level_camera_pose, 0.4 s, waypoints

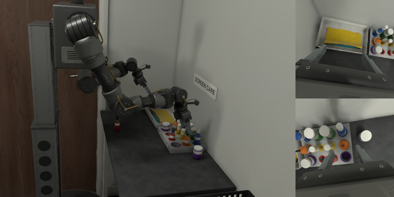R 256 661 1380, 33 94 11, 33 0 -94, 67. L 47 591 1759, 56 82 11, 20 0 -98, 110. Base. Camera 797, 3 34 94, 100 -7 0
R564665595533594511533500406067 L512648690556582511520500402110 B500500500

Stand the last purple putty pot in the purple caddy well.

R571662583532594511533500406067 L512648690556582511518501402110 B500500499
